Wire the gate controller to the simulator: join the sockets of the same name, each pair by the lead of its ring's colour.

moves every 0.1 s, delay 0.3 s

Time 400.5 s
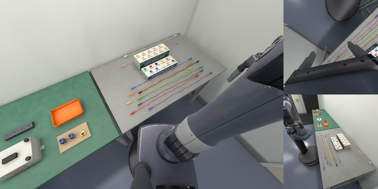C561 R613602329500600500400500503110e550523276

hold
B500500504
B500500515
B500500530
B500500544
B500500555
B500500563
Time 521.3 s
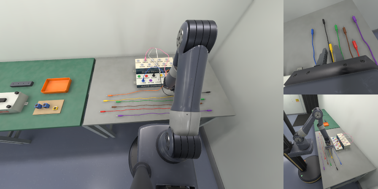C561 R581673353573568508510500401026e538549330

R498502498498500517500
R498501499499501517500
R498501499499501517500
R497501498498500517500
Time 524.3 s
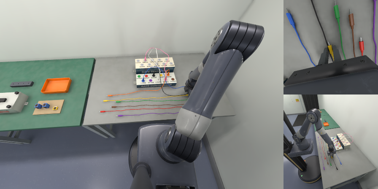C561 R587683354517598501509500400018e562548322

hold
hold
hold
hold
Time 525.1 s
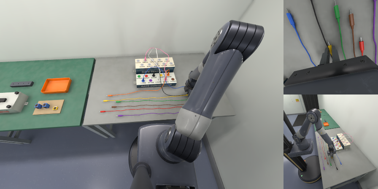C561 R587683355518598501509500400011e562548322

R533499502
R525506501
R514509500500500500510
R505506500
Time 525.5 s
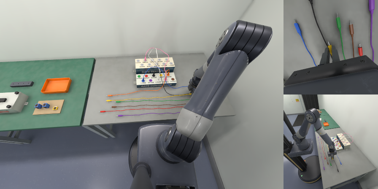C561 R596680356517598501509500400011e567548320

R501502500
hold
hold
hold
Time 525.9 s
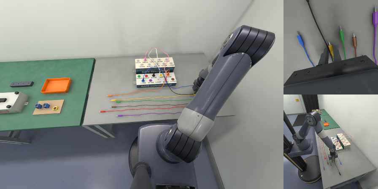C561 R602683356517599501509500400021e570551321

hold
R500498499
R499495499500500499500
R498486499501500496500
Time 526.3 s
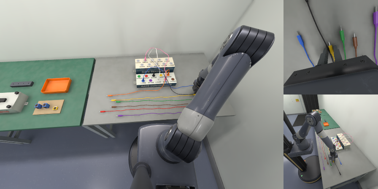C561 R602683356517599501509500400021e570551321

R498480499501500492500
R497484498501500488500
R495492497501500486503
R495496498501500485500
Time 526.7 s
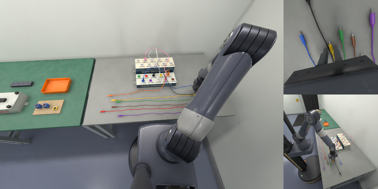C561 R601679356521598502509500400021e568548320

R495497499501500485500
R495497499501500484500
R495496498502500484500
R495495498502501483500
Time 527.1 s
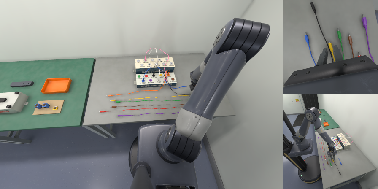C561 R599676355541591503509499400024e561545320

R495494499502501483503
R495495500502500486500
R496496499502500489500
R498498499501500493500
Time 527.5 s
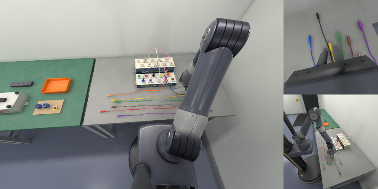C561 R597674354565576505509499400027e552548326

R499499499500500496500
R500499499500500497500
hold
hold
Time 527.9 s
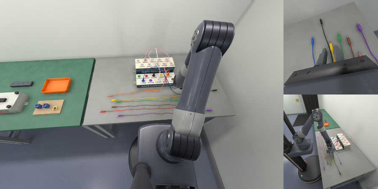C561 R596673354573568506509500400027e548551330

hold
R500499498
R501499497
hold
R501500498
hold
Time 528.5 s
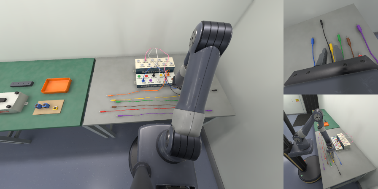C561 R596673354574567506509500400027e548551330

hold
hold
R506507501500500500491
R513515503
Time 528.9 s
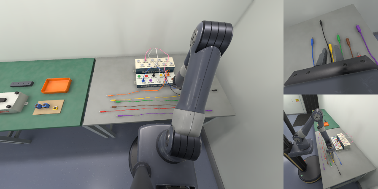C561 R596673353574567506509500400027e548551330

R514518503
R511517502
R507515501
R504511501
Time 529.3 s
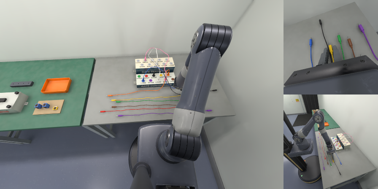C561 R600678354574567506509499400018e552556333

R502506500
R501504500500500501483
R501504500500500501500
hold
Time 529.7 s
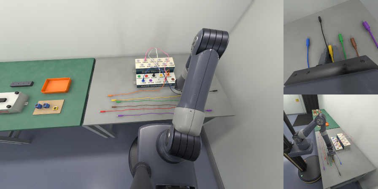C561 R602682355574566506509500400017e554560336

hold
hold
hold
R501495499
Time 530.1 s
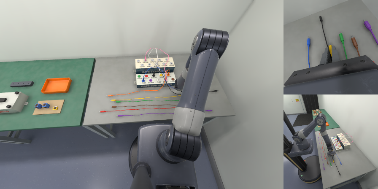C561 R602682356574566507509501400010e554560336

R501486501
R501484506
R499487509
R499491508
R500495505
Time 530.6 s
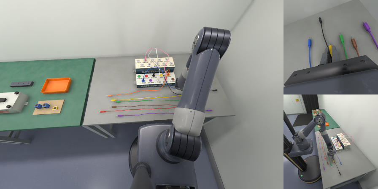C561 R602679356574567506509500400010e553556333

R500497503
hold
R500498500
hold
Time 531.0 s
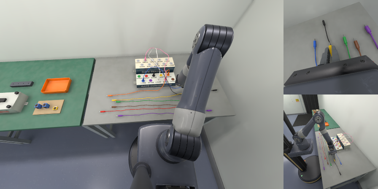C561 R602676360574567506509500400010e552555332

hold
hold
R494491500500501503500
R487482500499502507500
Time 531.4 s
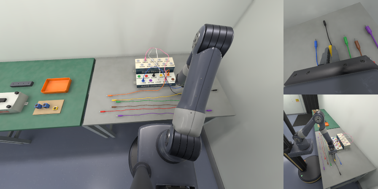C561 R602675360574567506509500400010e552554332

R479482500499504512500
R473486501499505516500
R470489503500505517500
R470489504500505518500
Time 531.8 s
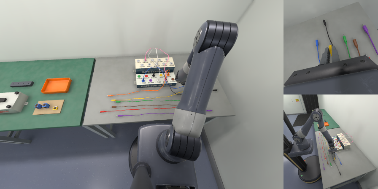C561 R596670360567574503505500400010e549547326

R470488505500505518500
R470487506500505518500
R469487506501505519500
R470487506501506519500
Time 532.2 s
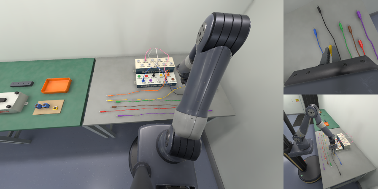C561 R583664362546589499498500400010e547540319

R471487507502506518500
R471487509502505518500
R471487509502505518500
R472486510503505518500
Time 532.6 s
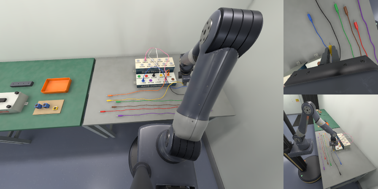C561 R570659366520598498489500401010e546536313

R472485511503506518500
R473485511503506518500
R473485512504505518500
R475485514504505517500
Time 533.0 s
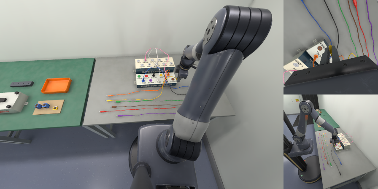C561 R559653370497600501483500401011e546535311

R476484517504505517500
R478484519505505517500
R480484523506505517500
R483484526506505517500
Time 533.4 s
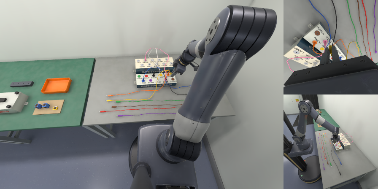C561 R547647376472596507475500403011e547534310

R485485530506505517500
R487490530505505516500
R491510522504504512500
R496530512503502506500
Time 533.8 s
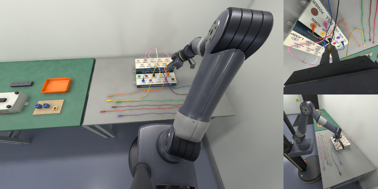C561 R538639389447583519466500406011e550537314

R499540505
R500541500
R500534498
R501525499500500500500
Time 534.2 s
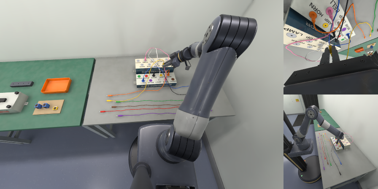C561 R535649396439575524463500407011e553546323

R501517499
R500510499
R500504499
R500502499
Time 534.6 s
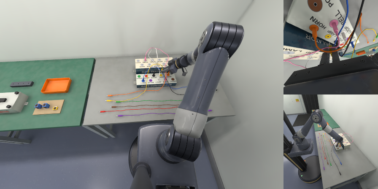C561 R536662396439575524463500407011e555552329

hold
hold
hold
hold
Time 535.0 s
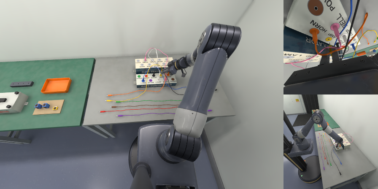C561 R536663396439575524463500407011e555553330

hold
R500505499
R500511499
R500512499
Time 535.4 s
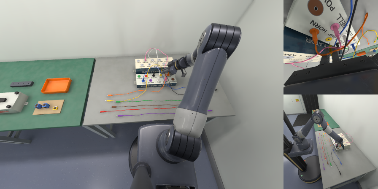C561 R536663396439575524463500407011e555553330

R501509499
R501505499
hold
R500502499500500500500
